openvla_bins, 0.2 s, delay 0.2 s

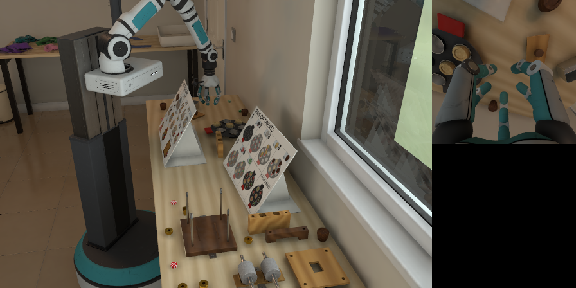R -32 -235 2218, 1 89 45, 33 -43 84, 53, tips 0 -34 147, 33 -11 147, 20 28 147, -20 28 146, -33 -11 147. Base. Camera 1773, 0 -89 -46

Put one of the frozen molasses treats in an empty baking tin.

90 131 127 128 133 132 85 128 128 128 128 128 128 128 128 128 128 128 128 128 128 128 128 128 128
